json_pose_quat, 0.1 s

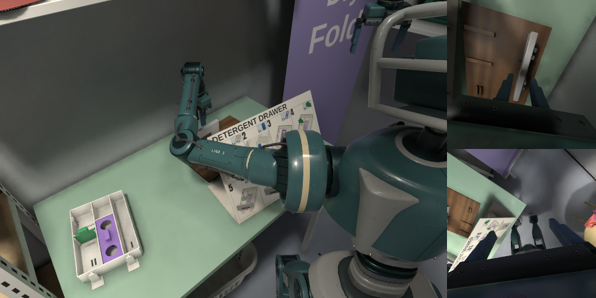R 468 -46 413, 0 0 -100, 0 -100 0, 110. L 475 518 127, -1 0 -100, 66 75 0, 34. Base. Camera -355 325 761, 72 9 -69, 8 -100 -5
{"right": {"position": [0.468, -0.046, 0.413], "rotation": [0.000, -1.000, 0.000, 0.000], "gripper": 0.110}, "left": {"position": [0.475, 0.518, 0.127], "rotation": [0.006, -0.352, -0.936, 0.000], "gripper": 0.034}, "base": [0.000, 0.000, 0.000]}

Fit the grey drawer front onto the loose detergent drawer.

{"right": {"position": [0.467, -0.045, 0.413]}, "left": {"position": [0.478, 0.517, 0.125], "rotation": [0.002, -0.351, -0.936, -0.001]}}
